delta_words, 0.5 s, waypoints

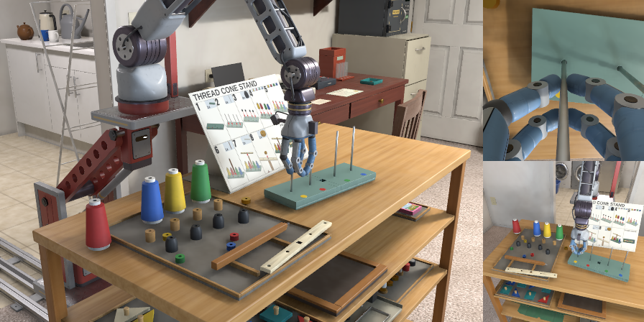R 147 469 1321, 1 100 -2, 66 1 75, 2, tips 18 -8 147, 18 10 147, -18 6 146, -18 -7 146. Base. Camera 564, 0 32 95, 100 0 0

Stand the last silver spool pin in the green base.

R right 0 tipaway 0 open 14t500492499i500507499m500508500r500492500 B500500500
